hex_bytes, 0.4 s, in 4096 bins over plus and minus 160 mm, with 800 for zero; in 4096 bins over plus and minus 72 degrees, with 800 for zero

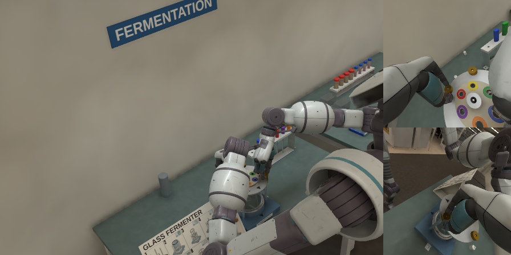R 181 1169 1342, -1 100 -1, -61 -2 -79, 9, tips 21 38 153, 23 80 155, 8 55 92. L 17 1168 1357, -2 100 0, 52 1 -86, 11, tips 21 -36 153, 23 -81 154, 9 -54 93. Base. Camera 1378, -7 55 83, 99 12 0

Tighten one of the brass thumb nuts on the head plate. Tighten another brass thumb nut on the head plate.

8058038008047F0C2DFFF80F8607D881279B7CD7FC7FB7C58097F2800802818C2BFFF8476017248689F571A8008017CA800800800
